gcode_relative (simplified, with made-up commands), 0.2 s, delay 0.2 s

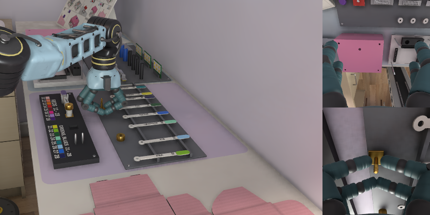R 454 -224 784, 0 -1 -100, 100 -5 0, 10, tips 19 -13 109, 19 13 108, -19 6 108, -19 -6 108. L 498 246 1023, 0 0 -100, 0 -100 0, 112, tips 19 66 131, 19 -66 131, -19 -66 131, -19 66 131. Base. Camera 243 -1046 1216, 38 82 -43, 92 -38 8

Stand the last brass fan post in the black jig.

T1 G91 G1 X-0.2 Y0.5 Z0.3 A0.0 B0.0 C0.0 S0.0
